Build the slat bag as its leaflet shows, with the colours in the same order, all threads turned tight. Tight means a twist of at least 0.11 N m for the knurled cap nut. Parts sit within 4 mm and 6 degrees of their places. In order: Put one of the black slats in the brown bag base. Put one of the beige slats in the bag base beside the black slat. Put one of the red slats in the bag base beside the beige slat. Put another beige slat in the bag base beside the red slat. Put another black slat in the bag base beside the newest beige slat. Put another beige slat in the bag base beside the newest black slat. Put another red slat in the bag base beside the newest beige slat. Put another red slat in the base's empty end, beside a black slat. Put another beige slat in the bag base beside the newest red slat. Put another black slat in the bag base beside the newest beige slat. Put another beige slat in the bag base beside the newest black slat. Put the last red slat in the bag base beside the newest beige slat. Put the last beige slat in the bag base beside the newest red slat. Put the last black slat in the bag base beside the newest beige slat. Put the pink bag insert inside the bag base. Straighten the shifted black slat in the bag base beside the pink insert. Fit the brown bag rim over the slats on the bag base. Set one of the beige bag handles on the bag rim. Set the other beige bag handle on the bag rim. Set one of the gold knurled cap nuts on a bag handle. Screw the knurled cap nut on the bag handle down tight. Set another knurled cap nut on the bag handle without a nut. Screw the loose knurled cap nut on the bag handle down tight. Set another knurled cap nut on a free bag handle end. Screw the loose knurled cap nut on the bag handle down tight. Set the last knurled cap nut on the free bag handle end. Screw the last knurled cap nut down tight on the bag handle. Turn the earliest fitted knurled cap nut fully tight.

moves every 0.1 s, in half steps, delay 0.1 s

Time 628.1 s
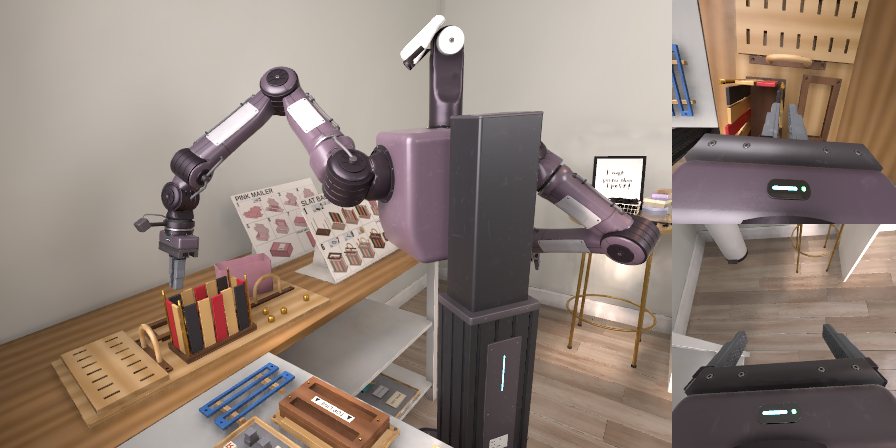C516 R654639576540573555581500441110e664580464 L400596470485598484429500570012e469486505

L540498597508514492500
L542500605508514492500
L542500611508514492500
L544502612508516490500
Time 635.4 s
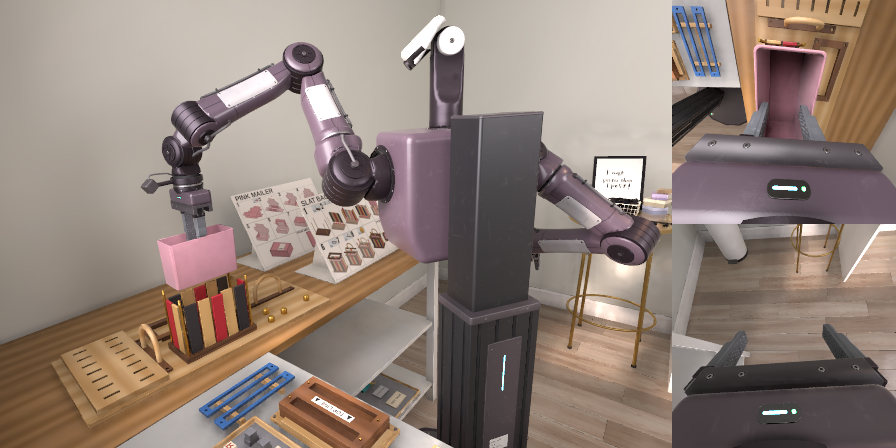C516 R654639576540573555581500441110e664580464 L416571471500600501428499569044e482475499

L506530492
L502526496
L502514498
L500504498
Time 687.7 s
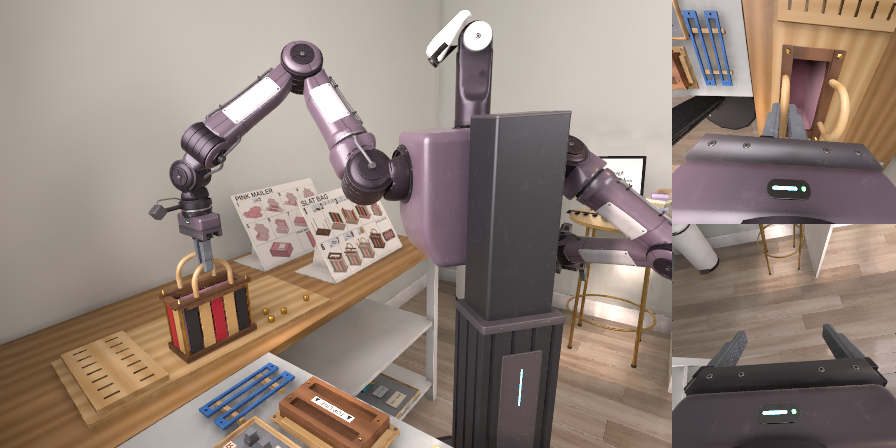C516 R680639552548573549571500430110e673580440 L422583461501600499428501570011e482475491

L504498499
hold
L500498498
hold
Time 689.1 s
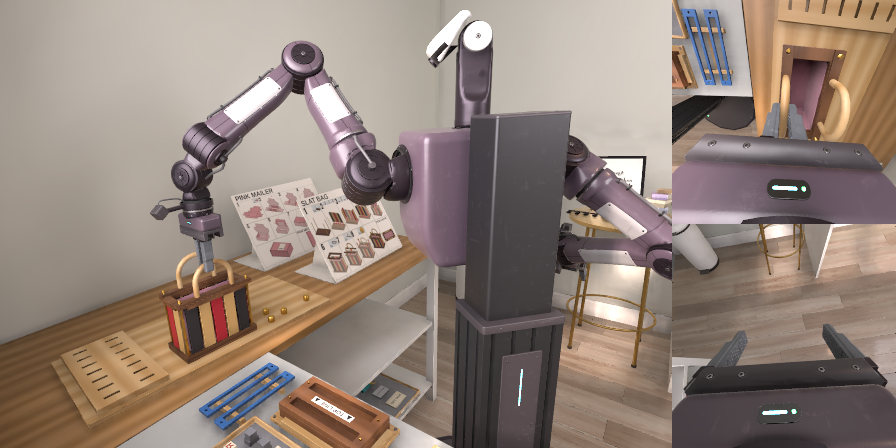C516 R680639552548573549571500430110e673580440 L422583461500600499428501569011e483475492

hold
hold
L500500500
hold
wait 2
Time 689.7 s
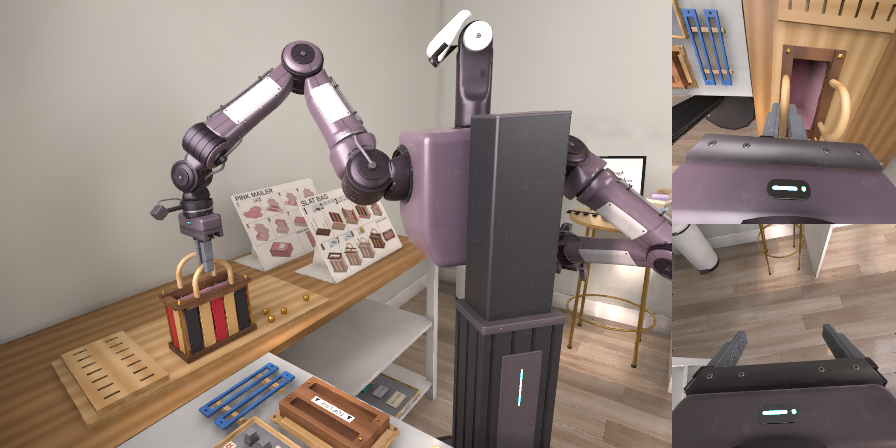C516 R680639551548573549571500430110e673580440 L422583461500600499428501569011e483475492

hold
L502500498500500500510
L502500498500500500509
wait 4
L502492498
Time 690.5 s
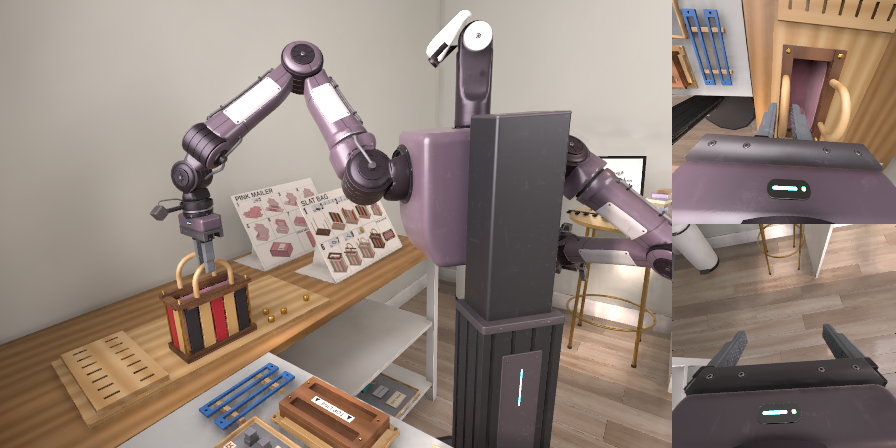C516 R680639551548573549571500430110e673580440 L422583461500600499428501569020e483475492

L502478498
L502462500502500500510
L503454504
L508456513500498500500
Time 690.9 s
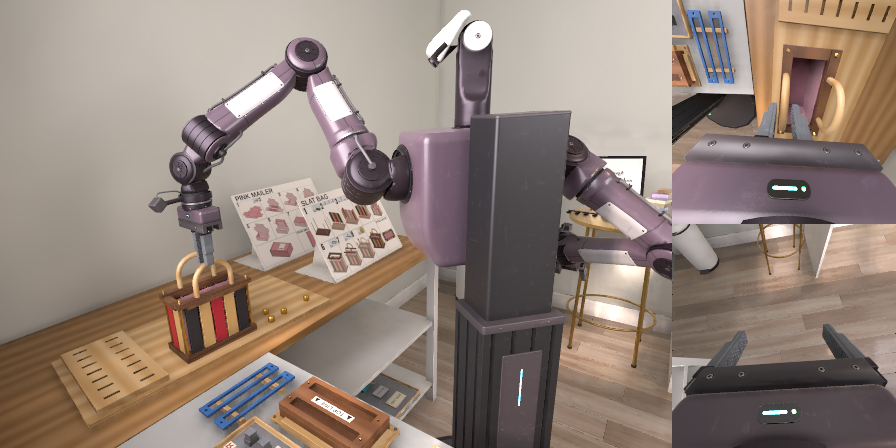C516 R680639551548573549571500430110e673580440 L422578461501600500428501569020e485473491

L521470535496490503500
L535488558495482505500
L548504583493472505500
L556518595493464505500
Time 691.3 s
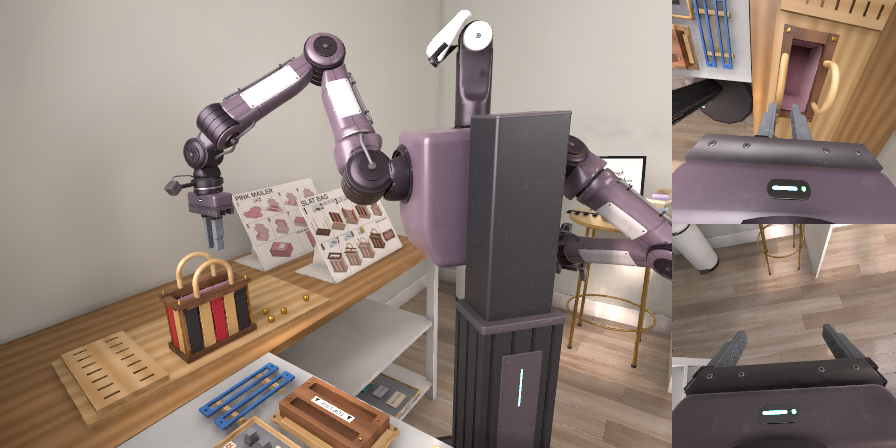C516 R680639551548573549571500430110e673580440 L428573471498600497421501561020e495471495

L556542591491462506500
L549566578491460506500
L538590564491460504500e505528538
L530606549491460504500e477536541
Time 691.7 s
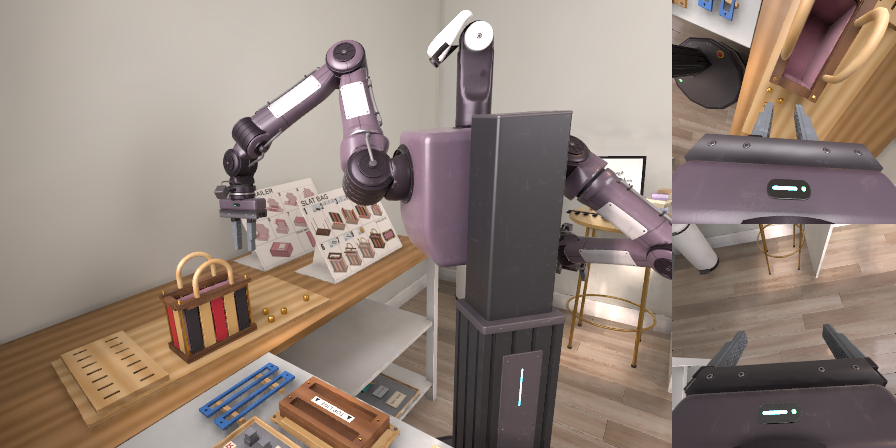C516 R680639552548573549571500430110e673580440 L439584490496599488407500536030e509474504

L523616534491460504500e457546545
L516616521490462502500
L510610512490464502500
L505594505492472501500
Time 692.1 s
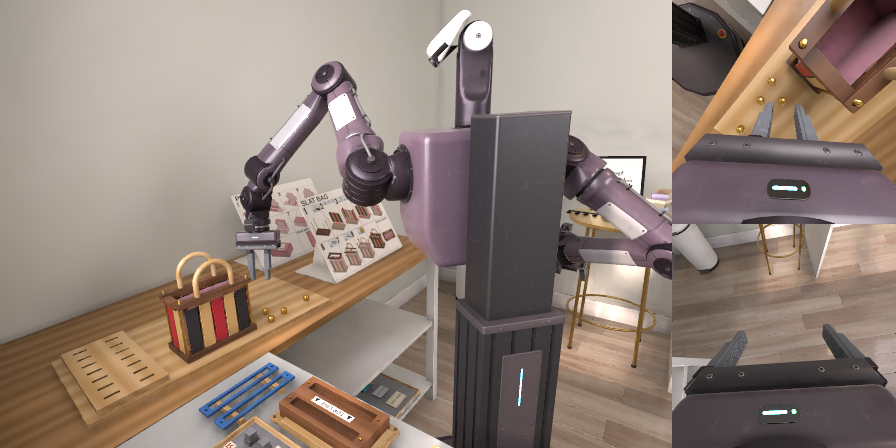C516 R680639552548573549571500430110e673580440 L444609497499598479400500507030e500484513

L502568500496484501500
L502542498500492500500
L502522498
L500508500
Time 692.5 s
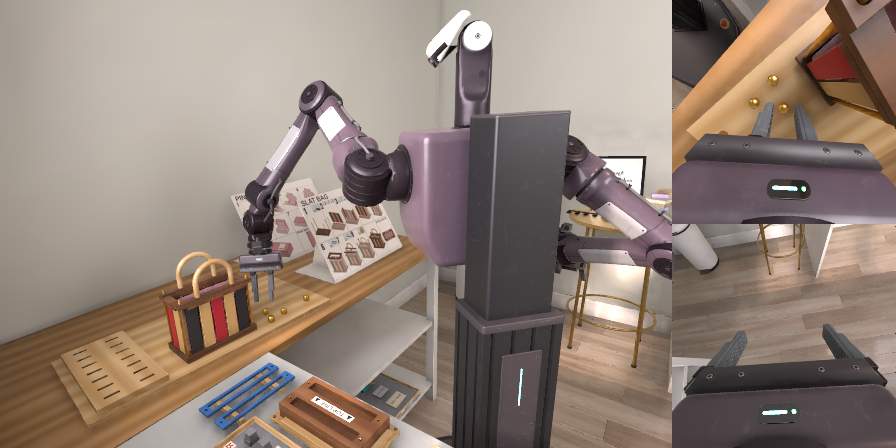C516 R680639551548573549571500430110e673580440 L444623498501597476400500496030e491494518

L500502500
hold
hold
L500508498
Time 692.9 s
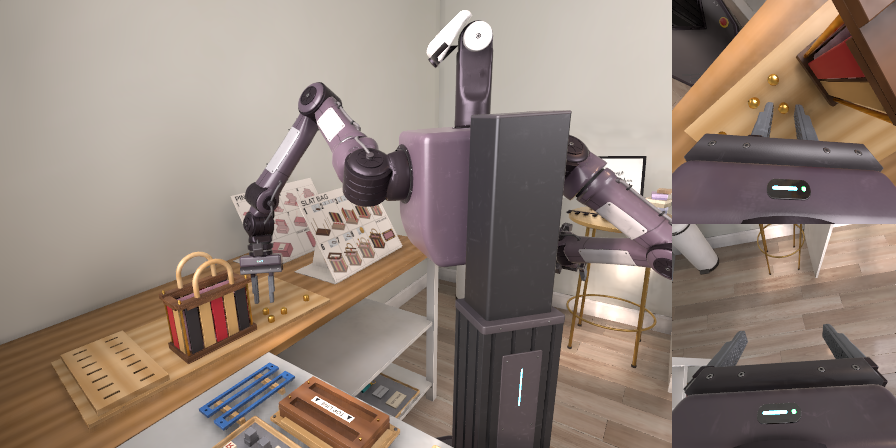C516 R680639552548573549571500430110e673580440 L444624498501597476400500496030e491495519

L500518500
L500528500
L500530500
L500526498
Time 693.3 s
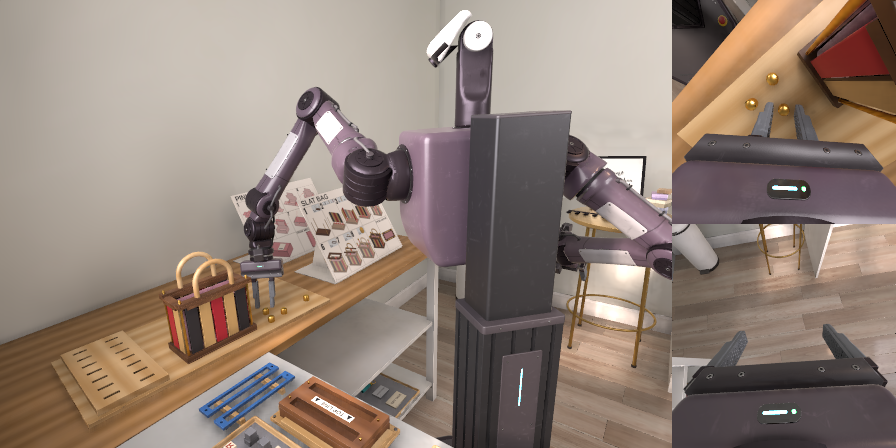C516 R680639552548573549571500430110e673580440 L444629498501597476400500496030e489498520

L500516500
L502508500
hold
hold
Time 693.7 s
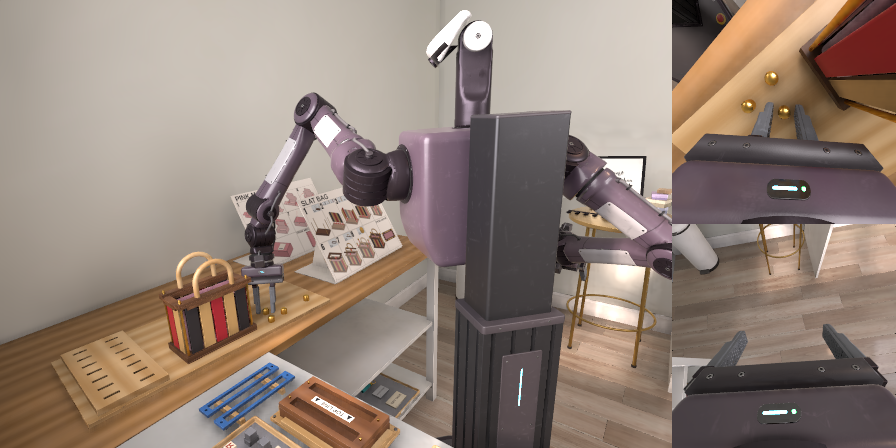C516 R680639552548573549571500430110e673580440 L444632498501597476400500496030e487501521

L500498498500500500470
hold
hold
hold
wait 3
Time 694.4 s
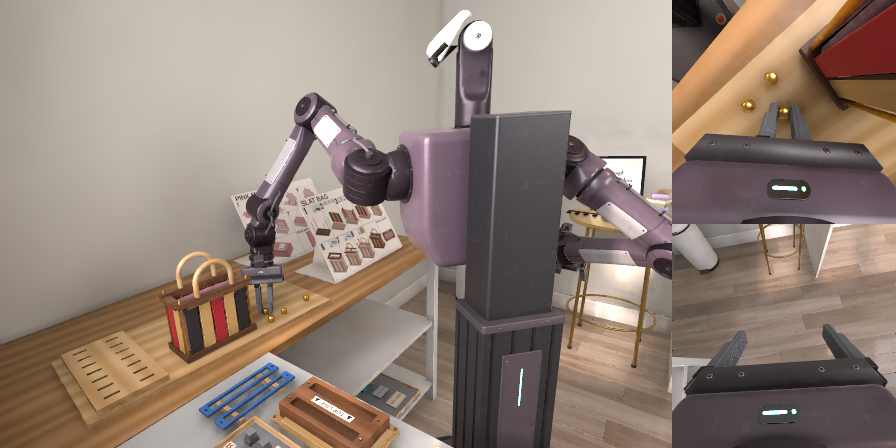C516 R680639551548573549571500430110e673580440 L444632498501597476400500496017e487501521

hold
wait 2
L500484498
L500466498
L500440498500502500500
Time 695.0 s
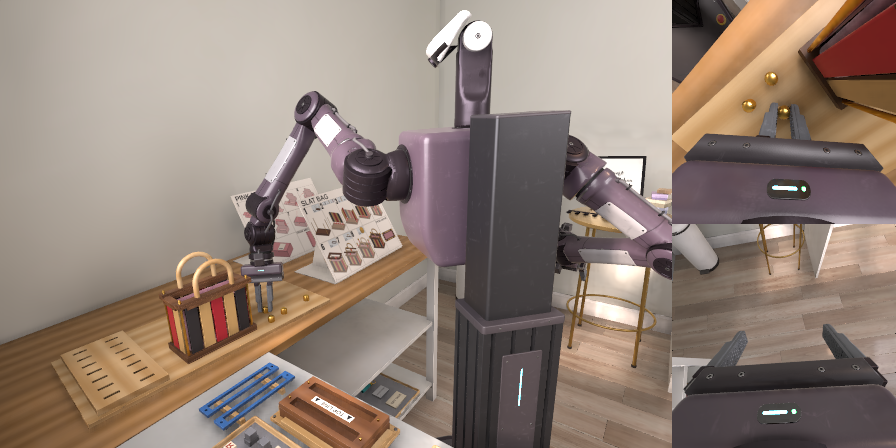C516 R680639552548573549571500430110e673580440 L444630498501597476400500496017e488501520

L497416496500506500500
L491394496500508500500
L485384495500508500500
L472388491500506500500
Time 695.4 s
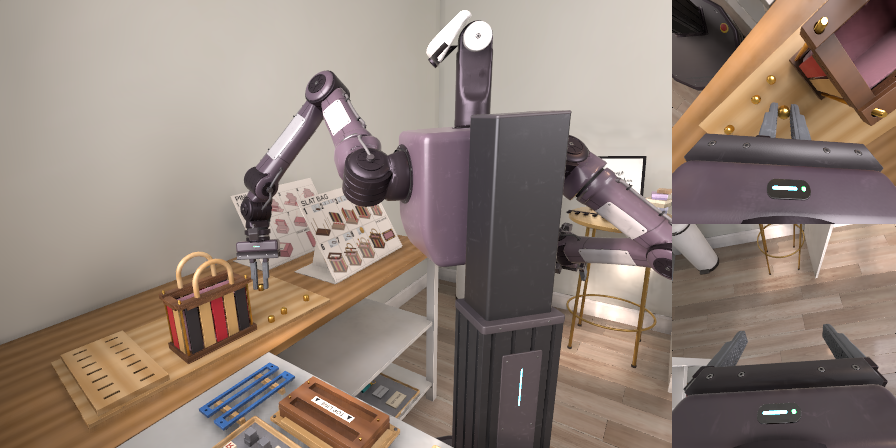C516 R680639551548573549571500430110e673580440 L442610498500597476400500500017e496489516

L459402487500506500500
L446428486500506498500
L438456485498506498500
L440482485498504500500
